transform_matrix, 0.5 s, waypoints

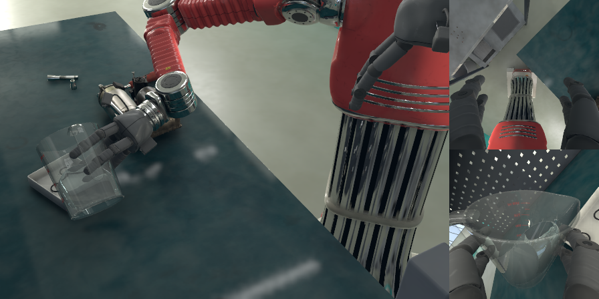R 513 -555 122, 84 -46 -28, -48 -42 -77, 113, tips 18 -62 147, 18 67 147, -18 61 147, -18 -60 147. L 506 -24 353, 0 0 -100, 0 -100 0, 126, tips 18 74 147, 18 -74 147, -18 -74 147, -18 74 147. Camera 1117 -102 685, -77 -23 -59, -29 96 0
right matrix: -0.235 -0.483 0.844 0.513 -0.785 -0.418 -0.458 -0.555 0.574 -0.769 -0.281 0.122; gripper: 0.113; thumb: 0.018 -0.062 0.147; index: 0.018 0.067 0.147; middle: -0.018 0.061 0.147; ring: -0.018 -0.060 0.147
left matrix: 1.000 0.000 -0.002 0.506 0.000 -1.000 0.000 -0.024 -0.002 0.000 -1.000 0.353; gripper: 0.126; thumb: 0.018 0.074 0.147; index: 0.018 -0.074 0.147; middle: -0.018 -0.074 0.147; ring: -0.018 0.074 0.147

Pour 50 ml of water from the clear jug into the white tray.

right matrix: -0.235 -0.480 0.845 0.513 -0.785 -0.419 -0.457 -0.554 0.574 -0.770 -0.278 0.123; gripper: 0.098; thumb: 0.018 -0.036 0.149; index: 0.018 0.023 0.148; middle: -0.018 0.018 0.145; ring: -0.018 -0.018 0.145
left matrix: 1.000 0.000 -0.001 0.506 0.000 -1.000 0.000 -0.024 -0.001 0.000 -1.000 0.353
